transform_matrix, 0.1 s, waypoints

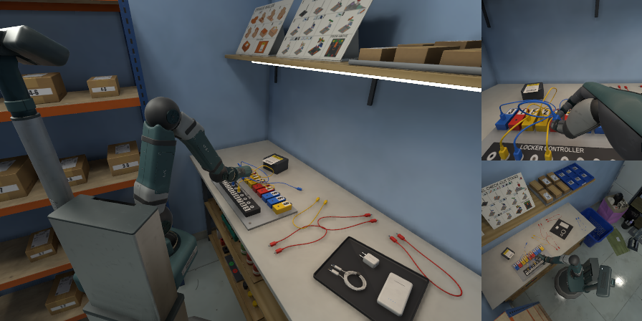R 541 -165 153, 69 24 -69, 44 -89 13, 0, tips 16 37 124, 16 60 125, 7 45 63. Base. Camera -438 -438 742, 86 25 -45, 26 -96 -3
matrix: 0.580 0.439 0.686 0.541 0.391 -0.889 0.238 -0.165 0.715 0.131 -0.687 0.153; gripper: 0.000; thumb: 0.016 0.037 0.124; index: 0.016 0.060 0.125; middle: 0.007 0.045 0.063
base: 0.000 0.000 0.000

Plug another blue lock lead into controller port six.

matrix: 0.588 0.439 0.679 0.535 0.375 -0.892 0.253 -0.161 0.716 0.106 -0.690 0.098; thumb: 0.018 0.051 0.119; index: 0.018 0.046 0.121
base: 0.001 0.000 0.000
